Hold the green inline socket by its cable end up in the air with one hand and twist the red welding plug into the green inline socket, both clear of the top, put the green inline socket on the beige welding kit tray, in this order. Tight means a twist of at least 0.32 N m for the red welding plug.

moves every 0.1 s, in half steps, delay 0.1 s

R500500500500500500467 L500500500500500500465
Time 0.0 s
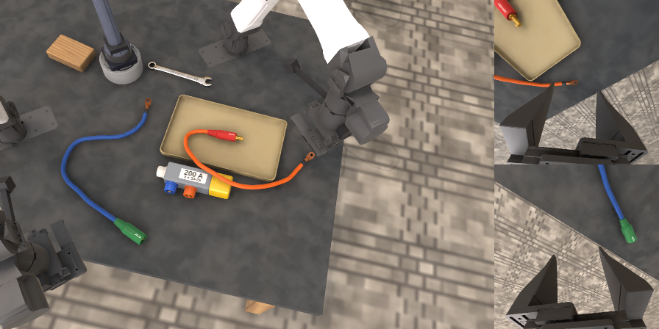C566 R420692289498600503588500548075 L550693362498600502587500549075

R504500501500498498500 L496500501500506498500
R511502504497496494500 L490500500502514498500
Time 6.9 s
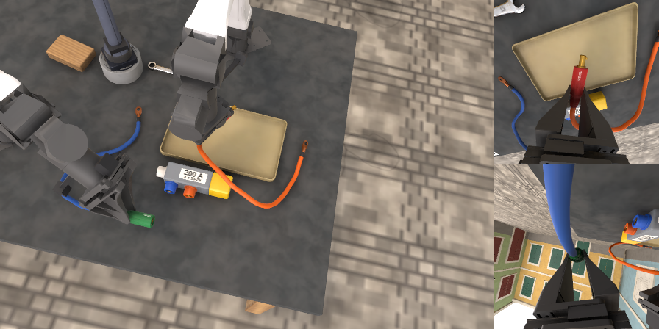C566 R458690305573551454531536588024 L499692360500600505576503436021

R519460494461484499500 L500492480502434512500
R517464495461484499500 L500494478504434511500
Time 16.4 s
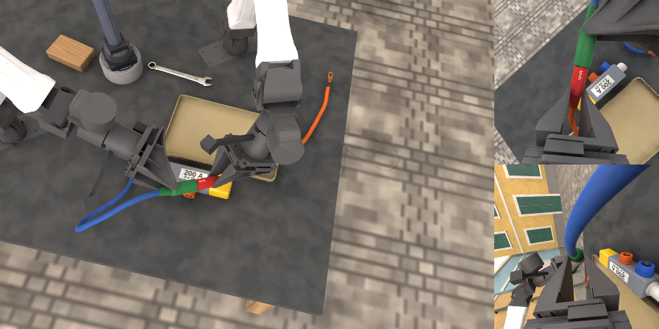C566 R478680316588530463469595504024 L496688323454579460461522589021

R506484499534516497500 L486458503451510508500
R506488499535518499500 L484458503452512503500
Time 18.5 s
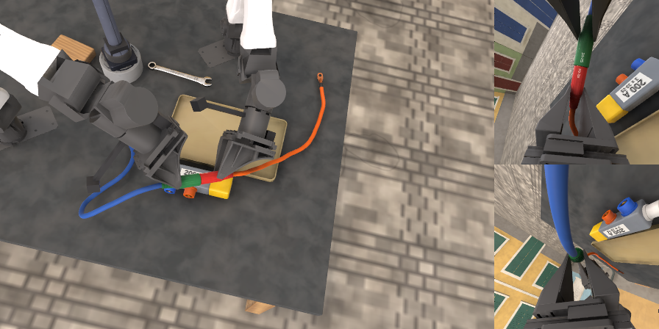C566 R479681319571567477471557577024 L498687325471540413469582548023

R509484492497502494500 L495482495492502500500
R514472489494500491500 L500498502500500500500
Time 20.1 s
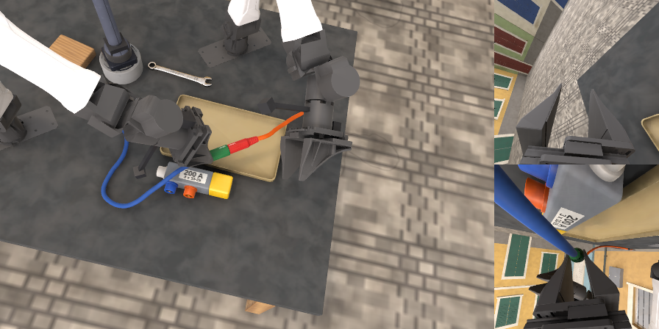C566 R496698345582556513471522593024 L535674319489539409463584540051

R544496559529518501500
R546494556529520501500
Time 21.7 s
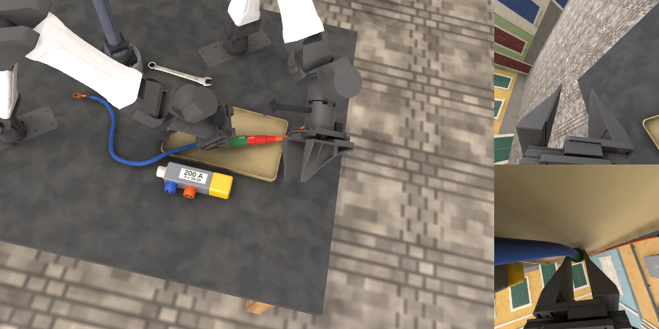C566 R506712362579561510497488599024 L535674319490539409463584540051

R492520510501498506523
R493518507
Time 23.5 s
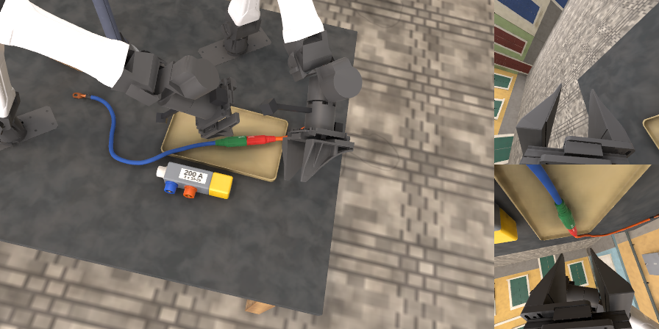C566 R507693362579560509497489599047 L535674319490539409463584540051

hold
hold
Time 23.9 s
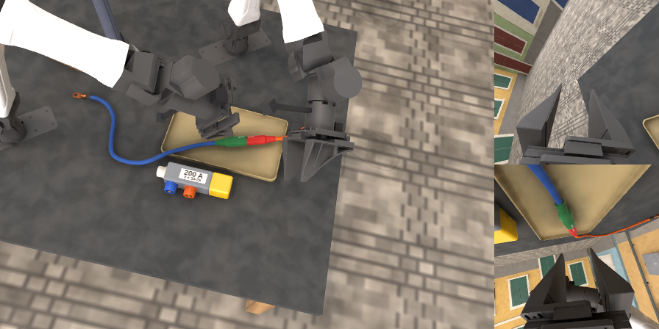C566 R507693362579560509497489599047 L535674319490539409463584540051

hold
hold
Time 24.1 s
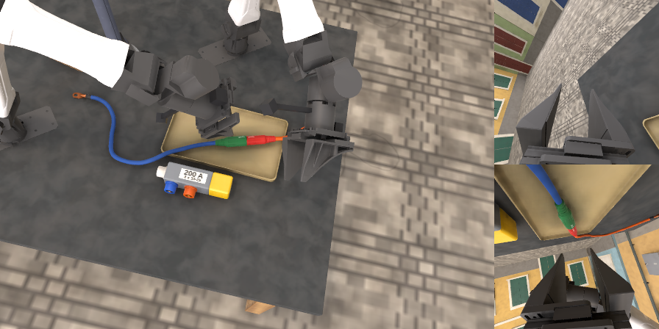C566 R507693362579560509497489599047 L535674319490539409463584540051

done
